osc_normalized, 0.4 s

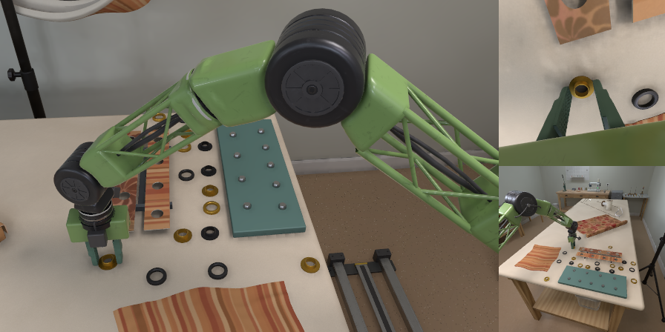R 1012 127 5, 0 0 -100, -88 -47 0, 38. Base. Camera 539 633 784, 25 -74 -62, -94 -34 4

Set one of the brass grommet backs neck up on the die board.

[0.000, 0.000, -0.002, 0.000, 0.000, 0.000, 0.65, 0.000, 0.000, 0.000]
